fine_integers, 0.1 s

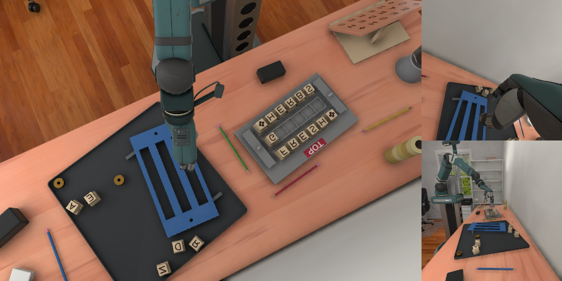R 321 584 996, 0 1 -100, 44 90 1, 19, tips 16 23 124, 16 71 126, 6 43 74. Base. Camera 352 768 1849, -10 -22 -97, -90 44 0
32142,58378,99560,-7120,-30515,-201,1937,1561,2291,12411,1562,7127,12565,620,4330,7431,0,0,0

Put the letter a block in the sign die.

32093,58383,99557,-7121,-30521,-201,1924,1549,2304,12411,1556,7111,12561,667,4374,7424,4296,-1,-1
